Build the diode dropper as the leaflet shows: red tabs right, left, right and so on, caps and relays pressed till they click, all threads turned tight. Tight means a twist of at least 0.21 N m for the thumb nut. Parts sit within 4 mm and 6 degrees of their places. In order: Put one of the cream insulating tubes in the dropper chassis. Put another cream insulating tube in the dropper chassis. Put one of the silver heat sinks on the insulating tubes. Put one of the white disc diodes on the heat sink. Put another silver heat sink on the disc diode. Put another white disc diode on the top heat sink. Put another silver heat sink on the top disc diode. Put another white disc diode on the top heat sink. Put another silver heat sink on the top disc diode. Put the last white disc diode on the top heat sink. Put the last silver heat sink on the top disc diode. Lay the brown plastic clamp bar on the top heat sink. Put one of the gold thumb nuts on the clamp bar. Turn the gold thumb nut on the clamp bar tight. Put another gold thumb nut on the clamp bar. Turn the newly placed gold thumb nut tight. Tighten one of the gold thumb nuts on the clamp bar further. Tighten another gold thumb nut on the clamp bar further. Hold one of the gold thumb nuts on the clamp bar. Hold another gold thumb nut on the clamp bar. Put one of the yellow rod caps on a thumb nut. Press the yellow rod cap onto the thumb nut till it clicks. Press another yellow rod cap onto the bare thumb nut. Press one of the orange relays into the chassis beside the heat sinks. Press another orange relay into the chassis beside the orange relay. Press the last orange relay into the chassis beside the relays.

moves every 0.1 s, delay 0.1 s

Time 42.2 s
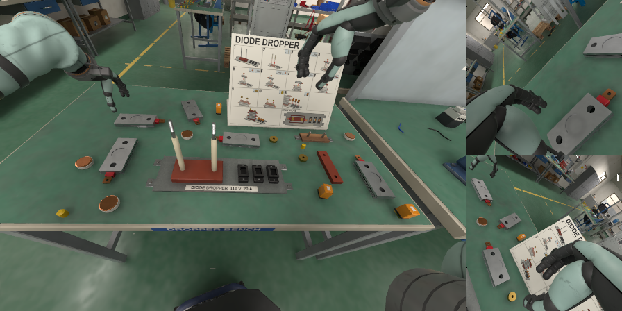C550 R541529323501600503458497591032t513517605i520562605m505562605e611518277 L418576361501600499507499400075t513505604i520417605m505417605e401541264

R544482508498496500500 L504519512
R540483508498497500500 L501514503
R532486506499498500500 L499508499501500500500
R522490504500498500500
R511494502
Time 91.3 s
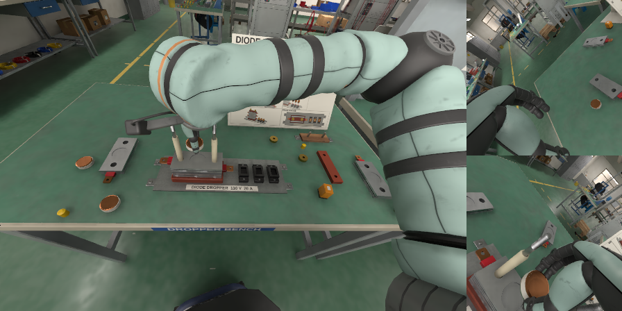C549 R482568312500600500478500597033t512514604i521560605m505560605e561519306 L387520275500600500508500400053t513493604i520428605m506428605e375520194

R501506500
hold
hold
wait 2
R502498499
R503498500
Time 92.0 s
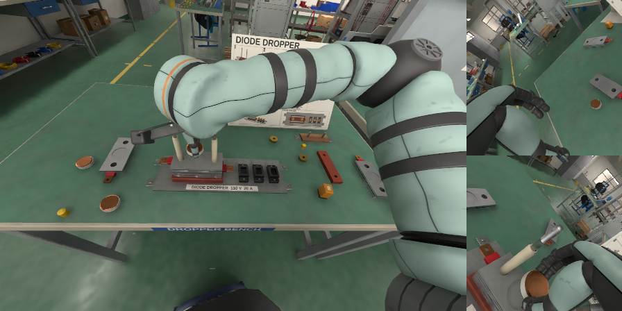C549 R482571312500600500478500597033t513514604i520560605m505560605e561521307 L387520275500600500508500400053t513493604i520428605m506428605e375520194

R503498500
hold
Rt500518497
hold
R501500499
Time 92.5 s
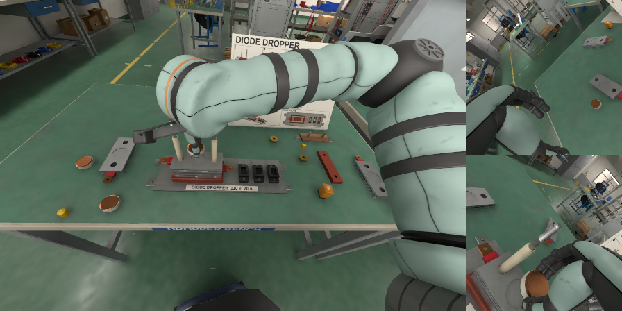C549 R483571312500600500478500597033t513514604i520560605m505560605e561521307 L387520275500600500508500400053t513493604i520428605m506428605e375520194

R501504499501500499500
R502508499
R502512500501500499500
R502515500502499499500
R501514500
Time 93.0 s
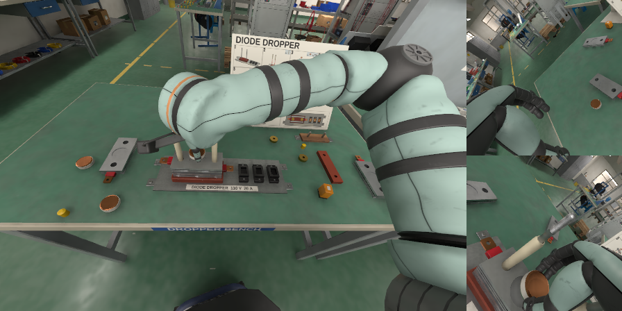C549 R483576313502600501477499597033t512514604i520560605m505560605e560523307 L387520275500600500508500400053t513493604i520428605m506428605e375520194

R501510499501500500500
R501507499
R501505499
hold
R502500499
